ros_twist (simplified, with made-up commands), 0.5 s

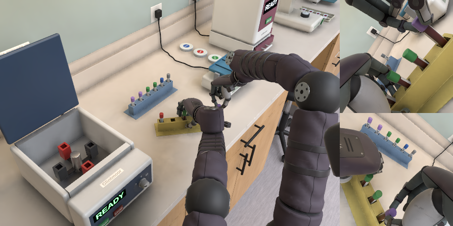R 500 -589 98, 0 0 -100, 99 -14 0, 0, tips 15 29 139, 15 52 140, 7 35 77, -9 32 68, -22 32 61. L 580 -496 38, 46 -4 -89, -63 69 -35, 28, tips 15 -19 139, 21 -61 141, 4 -62 141, -13 -60 136, -27 -59 121. Camera 49 262 868, 48 -59 -65, -77 -64 1

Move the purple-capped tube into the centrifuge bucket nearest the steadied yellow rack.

right_twist: {linear: {x: 0.026, y: 0.013, z: 0.193}, angular: {x: 0.00, y: 0.00, z: 0.02}}
right_gripper: {position: 0.000}
right_thumb: {thumb_x: 0.000, thumb_y: 0.003, thumb_z: 0.000}
right_index: {index_x: 0.000, index_y: -0.002, index_z: 0.000}
right_middle: {middle_x: 0.000, middle_y: 0.001, middle_z: -0.012}
right_ring: {ring_x: 0.000, ring_y: 0.003, ring_z: -0.010}
right_little: {little_x: 0.000, little_y: 0.004, little_z: -0.009}
left_twist: {linear: {x: 0.000, y: 0.000, z: 0.000}, angular: {x: 0.00, y: 0.00, z: 0.00}}
left_gripper: {position: 0.013}
left_thumb: {thumb_x: 0.000, thumb_y: 0.000, thumb_z: 0.000}
left_index: {index_x: 0.000, index_y: 0.000, index_z: 0.000}
left_middle: {middle_x: 0.000, middle_y: 0.000, middle_z: 0.000}
left_ring: {ring_x: 0.000, ring_y: 0.000, ring_z: 0.000}
left_little: {little_x: 0.000, little_y: 0.000, little_z: 0.000}
